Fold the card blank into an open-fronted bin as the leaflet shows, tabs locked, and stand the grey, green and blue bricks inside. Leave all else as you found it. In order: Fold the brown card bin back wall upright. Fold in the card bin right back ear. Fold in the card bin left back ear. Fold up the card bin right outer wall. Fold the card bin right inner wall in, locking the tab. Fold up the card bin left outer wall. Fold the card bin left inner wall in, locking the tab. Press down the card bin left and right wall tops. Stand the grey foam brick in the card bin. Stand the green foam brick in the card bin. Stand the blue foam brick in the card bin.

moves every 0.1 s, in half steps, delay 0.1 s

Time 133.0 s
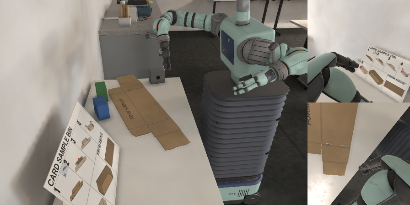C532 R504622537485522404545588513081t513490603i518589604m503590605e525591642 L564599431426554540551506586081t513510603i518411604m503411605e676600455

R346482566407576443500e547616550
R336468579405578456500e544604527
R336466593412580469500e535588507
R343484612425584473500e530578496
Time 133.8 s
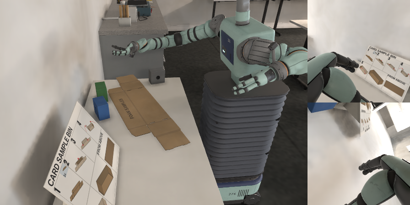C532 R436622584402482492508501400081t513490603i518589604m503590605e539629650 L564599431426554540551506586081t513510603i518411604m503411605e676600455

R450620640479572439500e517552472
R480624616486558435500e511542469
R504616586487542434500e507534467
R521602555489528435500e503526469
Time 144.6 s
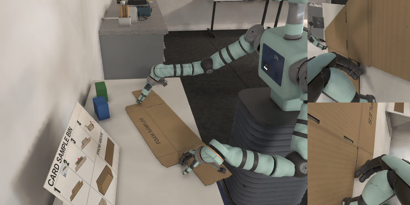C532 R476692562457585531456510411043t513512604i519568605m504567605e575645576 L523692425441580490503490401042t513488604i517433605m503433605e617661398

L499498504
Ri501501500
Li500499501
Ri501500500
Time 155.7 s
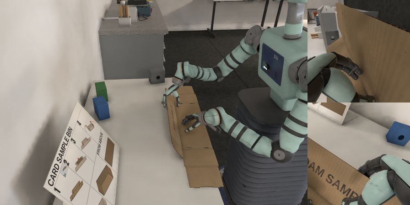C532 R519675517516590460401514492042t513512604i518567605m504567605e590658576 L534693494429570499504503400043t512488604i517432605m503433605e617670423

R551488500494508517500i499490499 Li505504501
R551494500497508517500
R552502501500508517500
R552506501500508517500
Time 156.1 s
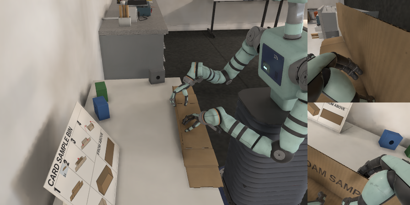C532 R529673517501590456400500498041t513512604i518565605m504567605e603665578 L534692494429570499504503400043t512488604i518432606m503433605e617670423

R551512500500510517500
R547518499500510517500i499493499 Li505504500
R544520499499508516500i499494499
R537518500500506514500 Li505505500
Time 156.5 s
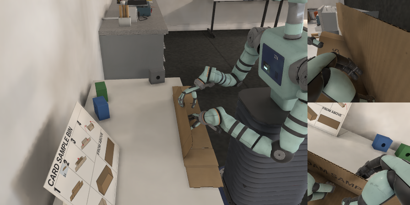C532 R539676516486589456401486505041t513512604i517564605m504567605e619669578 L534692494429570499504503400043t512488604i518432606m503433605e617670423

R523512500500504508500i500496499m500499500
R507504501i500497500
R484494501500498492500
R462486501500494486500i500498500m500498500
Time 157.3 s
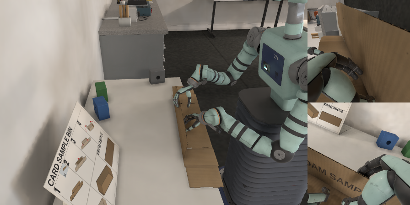C532 R530675517500589454400499498040t513512604i518564605m504566605e610667578 L534692494429570499504503400043t512488604i518433605m503433605e617670423

R441502523497486472500i500501500m500501500
R445506538496490476500
R456506561494496483500i500501500
R470506578492502489500i500502500
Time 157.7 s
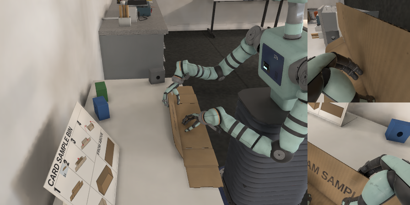C532 R518676523522585452402518488041t513512604i517565605m504567605e594659580 L534692494429570499504503400043t512488604i518433605m503433605e617670423

R483502591492510492500
R493500600494516494500
R497498605493518496500e530494541
R499500603493518496500
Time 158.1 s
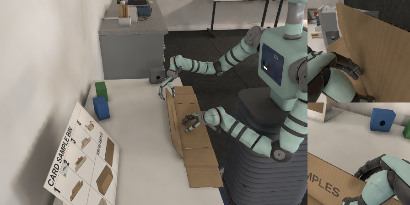C532 R515676544522581445403524495042t513512604i517566605m504567605e595655590 L534692494429570499504503400043t512488604i518433605m503433605e617670423

R497500602493518496500
R497498596493516496500
R499498578496514496500 Li504506500
R499498555497510497500
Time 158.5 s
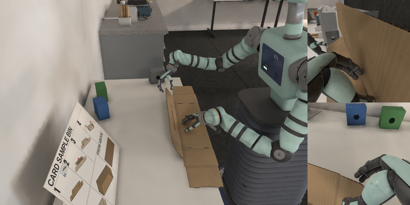C532 R514676566518576438404527506042t513512604i517566605m504567605e600653598 L534692495429570499504503400042t512488604i518433605m503433605e617670423

R499498527
R500498506
hold
hold
hold
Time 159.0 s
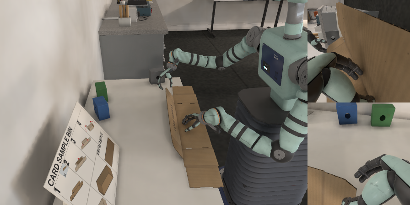C532 R514676571516576437404528508042t513512604i517566605m504567605e602651600 L534692495429570499504503400042t512488604i518433605m503433605e617670423

hold
R497498497
R496500496
hold
hold
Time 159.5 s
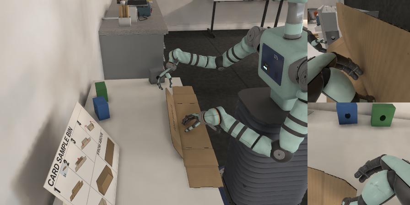C532 R514677571516576437404528508042t513512604i517566605m504567605e601651600 L534692495429570499504503400042t512488604i518433605m503433605e617670423

hold
R513514493501502499500e514514492 L499518493496500499500
R525532486500504497500 L499518493499500499500
R535544482500504497500 Li503505501
R540546480500504497500
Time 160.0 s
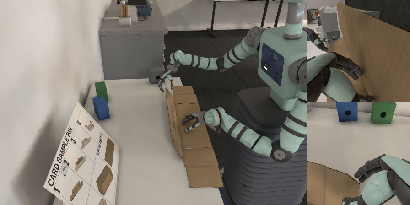C532 R516680570516576437405528510042t513512604i517566605m504567605e604654599 L534693495429570500504505400042t512488604i518434605m503433605e617670422

R542532486 L499518493
R545512492503502500500
R545496492503504503500
R544486490503506506500 Li504505500
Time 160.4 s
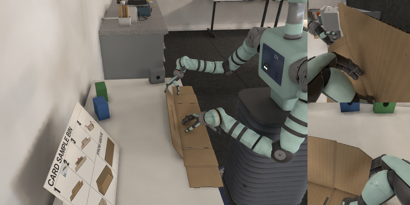C532 R526687567515576437405529513042t513512604i517566605m504567605e614658598 L534693495429570501504505400042t512488604i517434606m503433605e617670422

R544484482501506507500e552514493
R542486469501506507500
R537486460503506508500i501496500
R527488453503504508500
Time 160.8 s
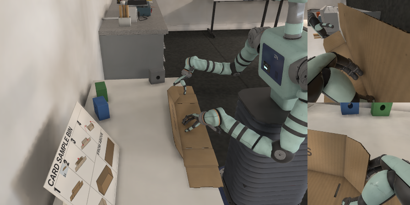C532 R535685563507578438405523518043t513512604i517570605m504567605e626661597 L534693495429570501504505400042t512488604i517434606m503433605e617670422

R513492451501504504500i501495500 Li504504499
R503494449503504500500i500495500
R493498451504504499500
R484504453503504497500
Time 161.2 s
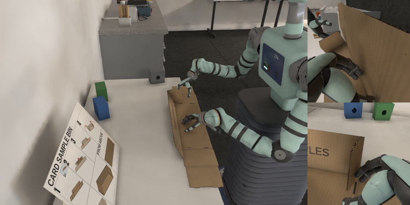C532 R539683553502580440404519523042t513512604i518566605m504567605e629664593 L534693495429570501504505400042t512488604i517434605m503433605e617670422

R480506460500504497500
R477510469503504497500 L499516493
R477512475503504497500 Li505505501
R479510479i501502499
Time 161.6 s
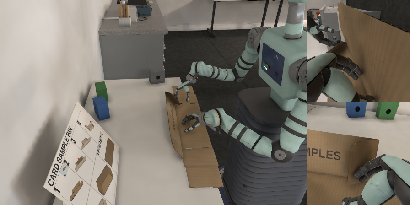C532 R535685545501581441406521526040t513512604i518564605m504567605e624666587 L534693494429570501504505400043t512488604i517433605m503433605e617670422

R486506486501502499500
R496500496i500502500
R507492507499498501500
R516484518e517498511
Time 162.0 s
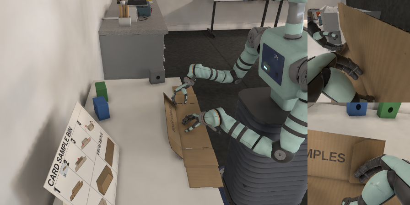C532 R532686542501581442406521528041t513512604i518565605m503566605e621667584 L534693494429570501504505400043t512488604i518433605m503433605e617670422

R517478528499496501500i500501500
R516476535497494500500
R510476541497494497500
R501480544497494494500
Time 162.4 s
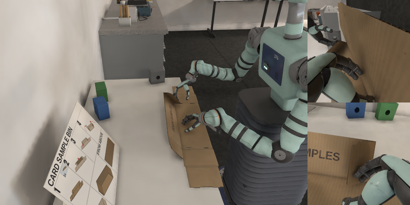C532 R536682548502580441405521525041t513512604i518566605m504567605e625665589 L534693494429570501504505400043t512488604i518433605m503433605e617670422

R496486541497496494500
R490488535497496494500 L499514493
R482486533497496494500 L499498493492498497500
R470478530497496494500 L501480493i504506500
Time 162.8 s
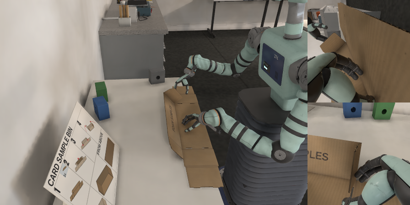C532 R535679557507579439405525521042t513512604i518566605m504567605e623661597 L534693494429570501504505400043t512488604i518433605m503433605e617670422

R456452521 L521462487494502497500
R448426507501498501500e428466516 L538452479500502494500i498500500
R456426493506494506500e434470507 L531462469507492487500i497496500
R467440484510488510500e448476501 L514476463511482483500i497496500
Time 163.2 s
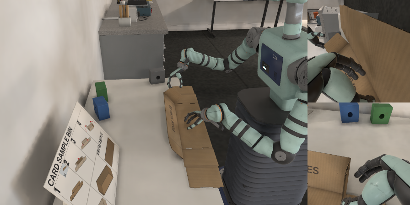C532 R526670562511578438406527518042t513512604i518567605m504567605e612655602 L537686492431572499504502400040t512488604i522438606m503433605e618670420

R484466479514480514500e469490494 L503484463513478482500t500499500i498497499
R499486473516476518500 L497488463513476479500i498498500
R508496469517474520500 L496488465513476479500i499499500
R514500469518474521500 L496488465514476480500
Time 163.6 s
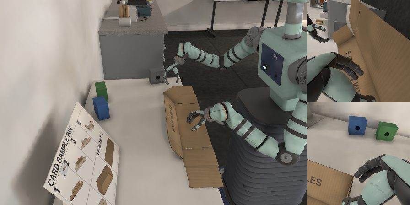C532 R522662558510585448402516507042t513512604i518567605m504567605e604652601 L539683484443582497520510403042t512488604i518434605m503433605e621670420

R514504469517474520500 L496488465514476480500e506504511
R514506469517474520500 L496488465514476480500
R516506470517474520500 L496488465514476480500
R516504470517474520500 L494488463511476480500
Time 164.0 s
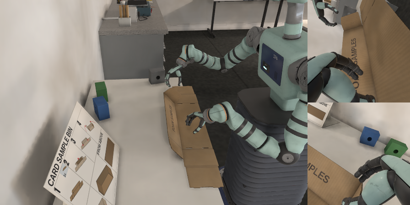C532 R524663552506592461401501488042t513512604i518567605m504567605e606654599 L538681476457590497539516409042t512488604i518433605m503433605e622671422

R516504470517474520500 L494488463511476480500
R516504470517474520500 L496490465514476480500
R516506470517474520500 L496490465514476480500
R516506470517474520500e508512486 L496488462513476482500
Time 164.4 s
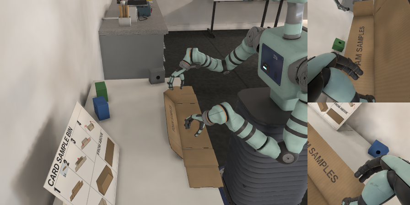C532 R527665546497597474406489468042t513512604i518567605m504567605e608657597 L537679468472596500558517420042t512488604i518433605m503433605e621671422

R516506470517474520500 L496488462513476482500
R517504469517474520500 L494488463513476479500
R517506472517474520500 L496490465513476479500e486498503
R517506472517474520500 L496490465513476482500
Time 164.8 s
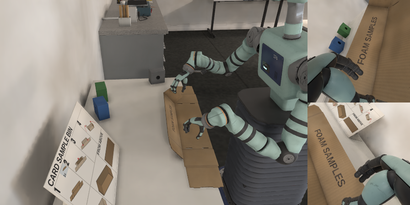C532 R529667540486598486417481448042t513512604i518567605m504567605e610659595 L536677460486599506574515434042t512488604i518433605m503433605e619670421

R517506472517474520500 L496488465513476482500
R516506470517474520500 L496488462514476480500
R514508472517474517500 L496490462514478480500
R514510475517474517500 L494490463513478479500
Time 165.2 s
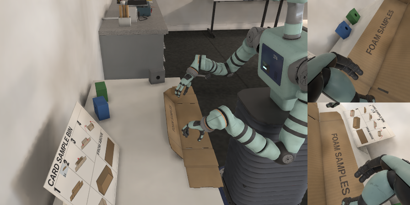C532 R532669534473596495432477430042t513512604i518567605m504567605e612660594 L535675453499599516586509450042t512488604i518433605m503433605e617669420

R513512476517474520500 L496490465511476480500
R511516477517474520500 L497488463513476482500e487494490
R510520482517474520500 L497490463514476480500e486492489
R507524484517474520500 L497490463513476479500e486490483
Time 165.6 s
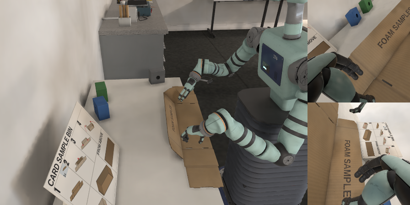C532 R534672529460591501451480415042t513512604i518567605m504567605e613660595 L534673445510596527594499466042t512488604i518433605m503433605e614668417

R506530486517474520500 L494490463511476480500
R503534489517474520500 L493492465513476482500
R501534490517474520500 L487496470514476480500
R500536492517474520500e500496506 L480498477514476480500
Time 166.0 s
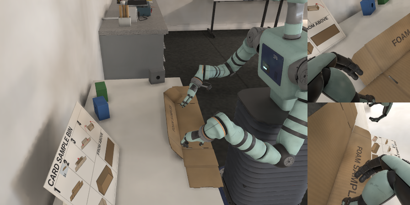C532 R535679526446584504471486405042t513512604i518567605m504567605e614659596 L533671437519590539598487484042t512488604i518433605m503433605e611665412

R500538492517474520500 L465506490513478482500
R500538492516474518500 L451516501513478482500
R500536494513480516500 L441522508513476482500e449484525
R501536496510486510500 L438522514511476483500e448480530
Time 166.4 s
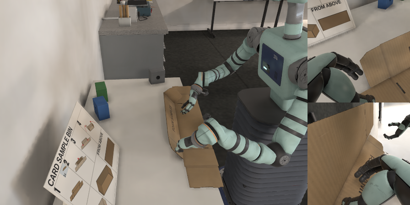C532 R534687523433574502492496400042t513512604i518567605m504567605e614658598 L525673435524582552596472498042t512488604i518433605m503433605e604662412

R503532497 L446518514510480484500e453480524
R503526500501498501500 L459514510506486489500
R503518500 L477508506503492494500
Ri501501501 L493502504500496500500
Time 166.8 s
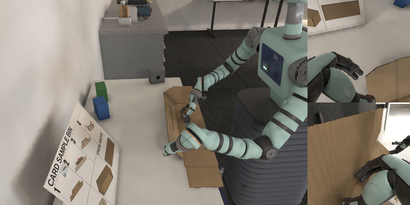C532 R534693523429570500499499400041t513512604i516565604m504567605e614658598 L514678438526574562591460509042t512488604i518433605m503433605e594658417

Ri503502501
Ri504502501
Ri505503501
Ri506503501
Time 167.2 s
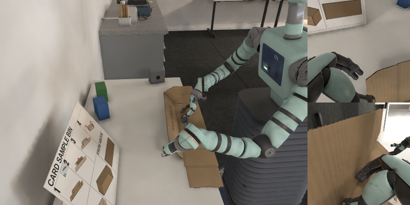C532 R534693522429570499499498400041t512512604i515565604m504567605e614658598 L513678438525574563591460511042t512488604i518433605m503433605e593658417

Ri506503502 L499498499
Ri506504502
Ri506504502
Ri507505501
Ri507505501
Ri506506501
Ri507506501 L504506507
L514520517500500497500
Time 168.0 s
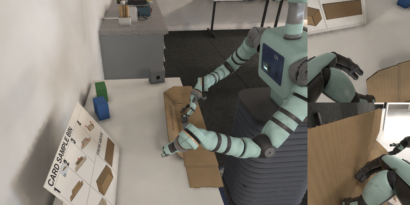C532 R534693522429570499499498400041t513512604i516564605m504567605e614658598 L513678438525574563591460511042t512488604i518433605m503433605e593657417

Ri507507501 L525534525501500496500
Ri508507501 L531544531500500494500
L537536528
L540514517499498499500
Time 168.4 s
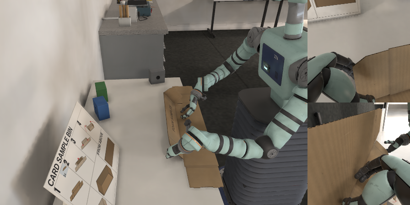C532 R534693523428570499499498400041t513512604i516565605m504567605e614658598 L519687444527573563590457511042t512488604i518433605m503433605e598661420

Ri509508500 L541494510499496501500
L542484508499496504500e544516484
L544478513499496507500e545514480
Ri509508501 L544476521499496507500
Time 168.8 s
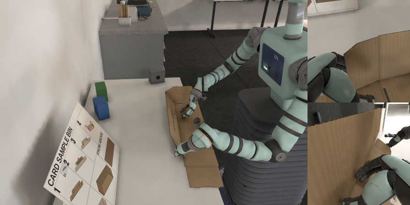C532 R533693523428570499499498400041t513512604i517565605m504567605e614658598 L528685446523575562590460514042t512488604i518433605m503433605e608666420

L537478531496496507500
Ri509509501 L530482541496496507500i500503500e528512511
L520486548497494506500i500504500e517506503
L508490551497496503500e503502503
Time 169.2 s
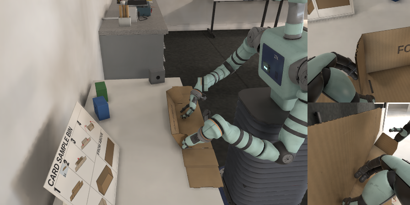C532 R533693523428570499499498400041t513512604i518565605m504567605e614658598 L535682454516578561592466520043t512488604i517431605m503433605e616669420

Ri509509501 L499496549497496500500i501505499e492498506
L489502545499496499500e482494501
Ri509510500 L484508538499496499500i501502500e479494501
Ri509510500 L482512533497496497500e479496510
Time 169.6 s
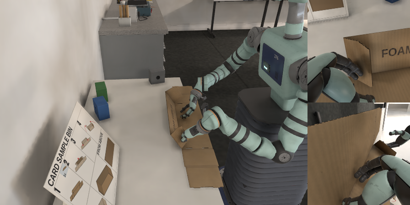C532 R533693523428570499499498400042t513512604i518565605m504567605e614658598 L534682464514579559591466524040t512488604i517436605m503433605e615669421

L480514528497498497500e477494508
L480516523499498499500i501498500e476490496
Ri509510501 L486512514499498499500e482492490
L494504506i500498500e492496494
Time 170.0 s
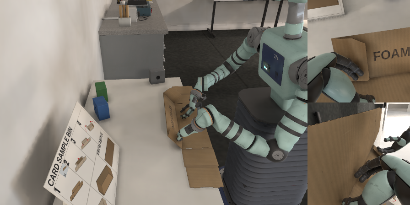C532 R533693523428570499499498400042t513512604i518566605m504567605e614658598 L530685470514580558590465526040t512488604i518436605m503434605e610667422

L503494494m500499501e503500492
Ri509511500 L513480482503502503500
L516470465504504501500
L513468451506506497500i500499500
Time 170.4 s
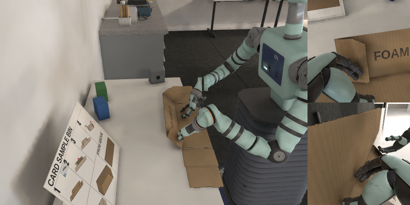C532 R533693523428570499499497400042t513512604i518566605m504567605e614658598 L532683468513580559590466526041t512488604i518434605m503433606e610667419

L501472442506508494500
L489480438504506493500
L472476443504506493500
L451464456504504493500
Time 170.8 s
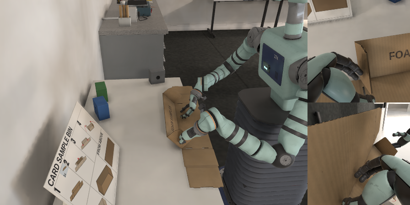C532 R533693523428570499499498400042t513512604i518566605m504567605e614658598 L531677455519577561590462520041t512488604i518434605m503433606e609664411

Ri509511500 L435450475501504496500
L425438493
L428450513497508503500e424456523
Ri509512500 L441484540492520508500
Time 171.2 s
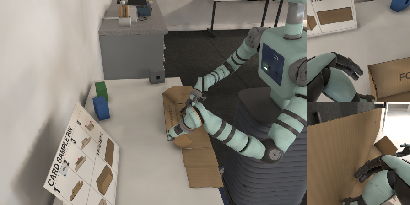C532 R533693523428570499499498400042t513512604i518566605m504567605e614658598 L516666451524576561590459516041t512488604i518434605m503433606e595655408

L455514557489530511500
L465532564489534514500
L475540568489532514500
L483544574489530514500
